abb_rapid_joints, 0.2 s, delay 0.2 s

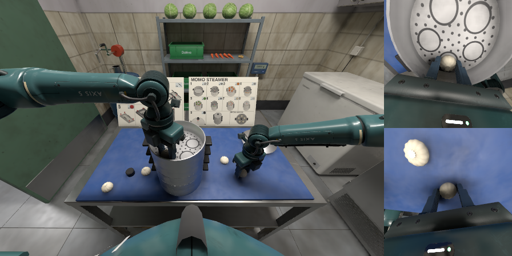R joints 98 46 -124 109 -94 61 39, 414 -217 30, 0 1 -100, 39 -92 -1, 44. L joints 105 31 -96 116 -78 86 49, 370 77 209, 0 -1 -100, -57 -82 0, 35. Torso joints 388. Base. Head 0 40. Camera 114 0 526, 77 0 -64, 0 -100 0
T_ROB_R: MoveAbsJ [97.8,46.3,-124.1,109.3,-94.0,61.3,39.5], vmax, fine, tool0;
T_ROB_R: g_MoveTo 43.9;
T_ROB_L: MoveAbsJ [105.0,31.5,-95.9,116.0,-77.8,85.9,48.8], vmax, fine, tool0;
T_ROB_L: g_MoveTo 35.3;
Set_torso [388.0];
Set_base [0.0,0.0,0.0];
Set_head [-0.1,40.0];

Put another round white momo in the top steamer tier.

T_ROB_R: MoveAbsJ [97.9,46.4,-124.1,109.6,-94.5,61.1,39.9], vmax, fine, tool0;
T_ROB_R: g_MoveTo 33.2;
T_ROB_L: MoveAbsJ [105.0,31.5,-96.0,116.4,-78.3,85.7,49.1], vmax, fine, tool0;
T_ROB_L: g_MoveTo 52.3;
Set_base [0.0,-0.1,0.0];
